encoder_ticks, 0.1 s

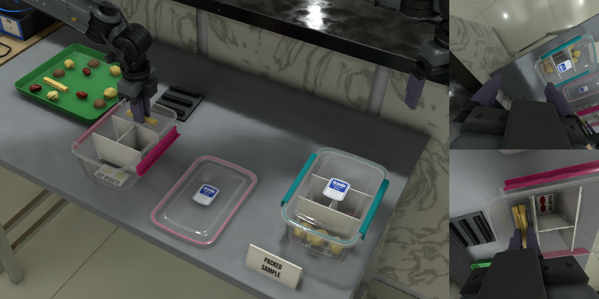R joints -20 21 -64 91 20 -62 6, 62 -60 891, 0 0 -100, 66 -75 -1, 13. L joints 10 5 27 90 1 -101 -28, 446 458 1100, 0 0 -100, 0 -100 0, 94. Torso joints 755. Base. Camera 1132 -232 1778, -68 25 -69, 34 94 1
1818,2288,1318,3088,2276,1338,2120,13,2161,2109,2351,3068,2063,900,1725,94,755,0,0,2048

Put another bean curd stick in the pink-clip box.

1823,2253,1343,2998,2239,1397,2131,12,2161,2109,2351,3068,2063,900,1725,94,755,0,0,2048
